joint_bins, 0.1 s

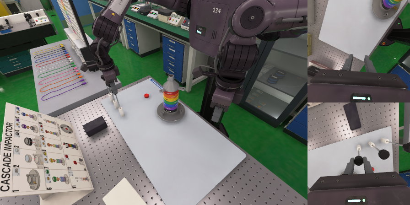R joints 114 12 -130 69 -65 33 -23, 600 -124 208, 0 0 -100, -18 -98 0, 26. L joints 144 64 -136 124 -82 20 77, 390 299 263, 0 0 -100, -91 -41 0, 35. Torso joints 762. Base. Camera 728 465 652, -36 -62 -70, -82 56 -7

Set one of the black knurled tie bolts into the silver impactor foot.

130 128 128 128 126 130 127 0 128 128 128 128 128 128 128 81 128 128 128 128
